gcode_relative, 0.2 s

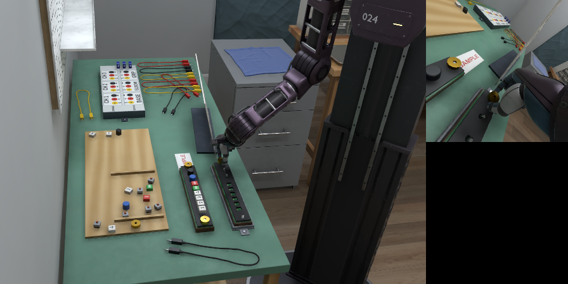R 149 -360 45, 0 0 -100, -64 -77 0, 13, tips 13 22 104, 12 57 105, 6 37 53, -8 36 47, -18 35 43. Base. Camera 1223 226 896, -73 -42 -54, -54 84 7

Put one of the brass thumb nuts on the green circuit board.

G91 G1 X-0.8 Y-0.7 Z0.8 A0.0 B0.1 C10.6 S17.0
M100 (index) -0.1 1.9 0.2
